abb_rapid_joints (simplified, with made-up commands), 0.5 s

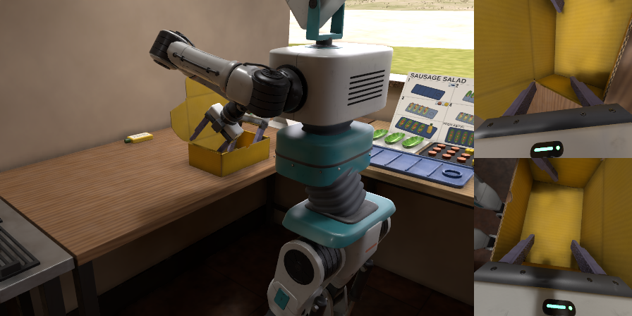R joints 82 42 -100 93 -73 55 -52, 476 -96 19, -3 49 -87, 100 6 0, 96. L joints 107 14 -123 120 -127 79 41, 481 84 79, 64 14 -75, -72 -21 -66, 90. Torso joints 386. Base. Camera -564 927 550, 67 -65 -36, -69 -72 0
T_ROB_R: MoveAbsJ [82.1,42.5,-100.0,92.5,-73.1,54.8,-52.2], v10, fine, tool0;
T_ROB_R: g_MoveTo 96.1;
T_ROB_L: MoveAbsJ [106.7,13.6,-123.4,119.6,-127.1,78.8,41.2], v10, fine, tool0;
T_ROB_L: g_MoveTo 90.1;
Set_torso [386.3];
Set_base [0.0,0.0,0.0];

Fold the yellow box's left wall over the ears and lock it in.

T_ROB_R: MoveAbsJ [81.5,41.7,-101.3,91.3,-74.9,54.7,-51.7], v30, fine, tool0;
T_ROB_L: MoveAbsJ [105.9,12.0,-124.1,116.3,-122.9,77.8,38.3], v30, fine, tool0;
T_ROB_L: g_MoveTo 88.3;
Set_torso [385.0];
